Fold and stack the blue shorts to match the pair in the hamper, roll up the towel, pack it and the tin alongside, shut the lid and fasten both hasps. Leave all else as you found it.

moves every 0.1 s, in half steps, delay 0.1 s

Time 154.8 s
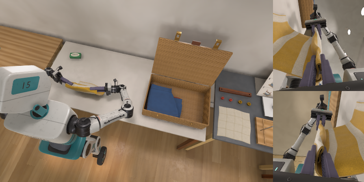C563 R413808409400496497496599487015e492770348 L376808419586496450503401513013e277773401

R505488517465500509500 L504488515463500510500
R503490518463500510500 L504490515463500510500
R503490518463500510500e490500515 L505490517463500510500
R504492515463500510500 L505490517465500509500
R504492515465500509500 L504492515465498509500
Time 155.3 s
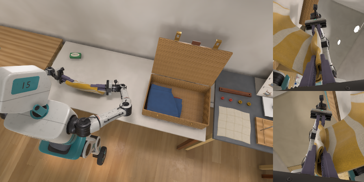C563 R414805414401487500488588453014e489771352 L377805423587487452512412546013e282774402

R504492514465500509500 L504492515463498510500
R505492517463500510500 L504492515463500510500
R505494517464502512500 L505494517463500510500
R505494517464502512497 L505494517463500508500
R505494517463500510500 L505494517463500508500
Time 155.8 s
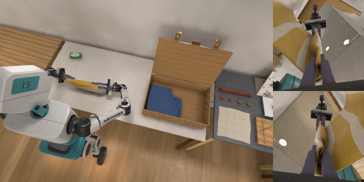C563 R415803418403479507481565427014e487772353 L378803428589479459519435573013e284775403

R504494515463500510500 L505494517463500510500
R504494515465500509500 L504494515463500510500
R504496515465500509500 L504494514463500510500
R504496515463500510500e502492501 L504496514463500510500
R503496512463500510500 L504498514465500509500
